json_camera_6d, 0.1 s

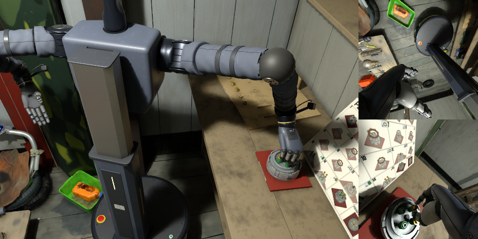R 404 144 1155, 0 72 69, 21 67 -71, 8, tips 15 30 124, 15 64 125, 7 43 74, -10 40 66, -22 39 59. L -575 -33 1333, 59 61 -52, 9 -70 -71, 96, tips 15 12 123, 21 -106 124, 4 -106 125, -13 -107 122, -28 -104 102. Base. Camera 1798, -1 -73 -69
{"right": {"position": [0.404, 0.144, 1.155], "rotation": [0.978, -0.146, 0.150, 0.210, 0.673, -0.709], "gripper": 0.008, "thumb": [0.015, 0.030, 0.124], "index": [0.015, 0.064, 0.125], "middle": [0.007, 0.043, 0.074], "ring": [-0.010, 0.040, 0.066], "little": [-0.022, 0.039, 0.059]}, "left": {"position": [-0.575, -0.033, 1.333], "rotation": [0.801, -0.370, 0.471, 0.094, -0.699, -0.709], "gripper": 0.096, "thumb": [0.015, 0.012, 0.123], "index": [0.021, -0.106, 0.124], "middle": [0.004, -0.106, 0.125], "ring": [-0.013, -0.107, 0.122], "little": [-0.028, -0.104, 0.102]}, "base": [0.000, 0.000, 0.000]}

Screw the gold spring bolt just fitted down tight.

{"right": {"position": [0.405, 0.144, 1.155], "rotation": [0.979, -0.143, 0.145, 0.203, 0.674, -0.710], "gripper": 0.007, "thumb": [0.015, 0.032, 0.124], "index": [0.015, 0.062, 0.125], "middle": [0.007, 0.043, 0.074], "ring": [-0.010, 0.040, 0.066], "little": [-0.022, 0.039, 0.059]}, "left": {"position": [-0.575, -0.033, 1.333], "rotation": [0.801, -0.371, 0.471, 0.094, -0.699, -0.709], "gripper": 0.096, "thumb": [0.015, 0.012, 0.123], "index": [0.021, -0.106, 0.124], "middle": [0.004, -0.106, 0.125], "ring": [-0.013, -0.107, 0.122], "little": [-0.028, -0.104, 0.102]}, "base": [0.000, 0.000, 0.000]}
